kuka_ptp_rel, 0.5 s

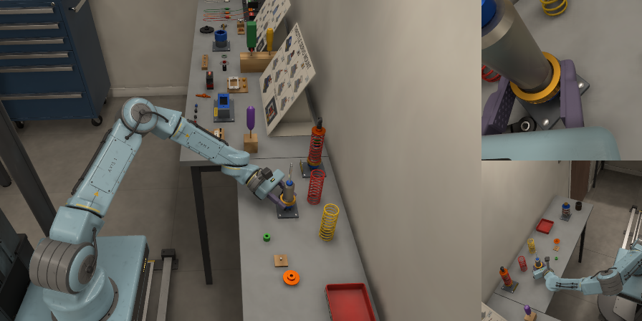R joints -75 66 -51 96 -57 42 -63, 595 259 44, 72 -61 -34, -64 -77 0, 45. Torso joints 488. Camera 461 -516 918, 1 74 -67, 100 -2 -1

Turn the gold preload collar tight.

PTP_REL {A1 2.97, A2 0.61, A3 3.06, A4 -7.27, A5 4.00, A6 14.33, A7 -9.10}
GRIP(38.8)
